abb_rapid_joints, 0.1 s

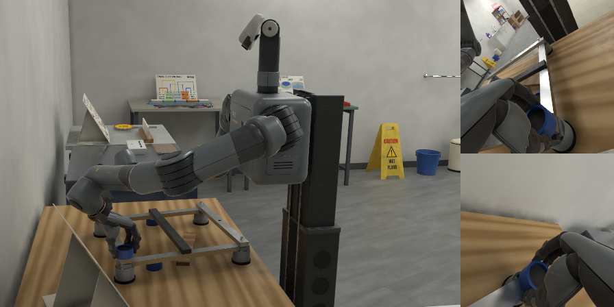R joints 2 38 -18 108 0 -84 75, 525 -379 96, 2 -1 -100, 66 -75 2, 43, tips 15 18 123, 26 77 125, 6 78 125, -15 71 121. L joints 67 29 -77 77 115 -80 -99, 470 -7 92, -3 -4 -100, 88 46 -5, 41, tips 18 -19 123, 26 -77 124, 6 -76 124, -15 -70 121. Torso joints 735. Base. Camera 546 1445 712, -25 -94 -22, -97 25 3
T_ROB_R: MoveAbsJ [1.5,38.5,-18.0,107.8,0.3,-83.5,74.8], vmax, fine, tool0;
T_ROB_R: g_MoveTo 43.2;
T_ROB_R: Set_thumb [14.6,17.7,123.1];
T_ROB_R: Set_index [26.2,76.7,124.8];
T_ROB_R: Set_middle [5.6,78.2,125.1];
T_ROB_R: Set_ring [-14.8,71.2,120.7];
T_ROB_L: MoveAbsJ [67.3,29.2,-76.6,77.5,115.1,-80.4,-99.0], vmax, fine, tool0;
T_ROB_L: g_MoveTo 41.1;
T_ROB_L: Set_thumb [17.7,-19.2,122.9];
T_ROB_L: Set_index [26.3,-77.1,124.5];
T_ROB_L: Set_middle [5.6,-76.4,124.4];
T_ROB_L: Set_ring [-14.6,-70.1,121.1];
Set_torso [735.1];
Set_base [0.0,0.0,0.0];

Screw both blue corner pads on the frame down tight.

T_ROB_R: MoveAbsJ [4.0,35.3,-18.4,104.8,-2.6,-89.2,80.2], vmax, fine, tool0;
T_ROB_R: g_MoveTo 28.6;
T_ROB_R: Set_thumb [22.8,49.9,113.4];
T_ROB_R: Set_index [24.5,57.8,120.8];
T_ROB_R: Set_middle [5.6,65.6,122.2];
T_ROB_R: Set_ring [-14.9,71.4,120.5];
T_ROB_L: MoveAbsJ [68.5,25.1,-77.1,73.0,114.0,-85.9,-105.4], vmax, fine, tool0;
T_ROB_L: g_MoveTo 26.5;
T_ROB_L: Set_thumb [18.2,-49.0,114.2];
T_ROB_L: Set_index [24.3,-56.4,119.7];
T_ROB_L: Set_middle [5.6,-65.7,121.5];
T_ROB_L: Set_ring [-15.0,-70.9,121.1];
